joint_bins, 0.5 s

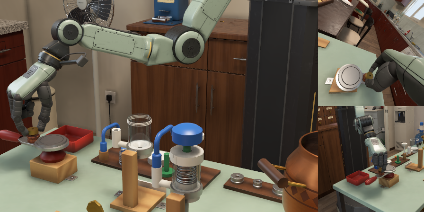R joints 20 28 79 9 -71 -14, 733 -188 118, 0 0 -100, 99 -11 0, 11, tips 19 36 148, 21 79 149, 8 53 84, -14 49 76. Torso joints 650. Camera 1268 853 563, -65 -69 -33, -73 69 0

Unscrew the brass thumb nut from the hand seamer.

128 128 128 128 128 128 0 124 137 126 131 120 126 128 128 128 128 128 128 128
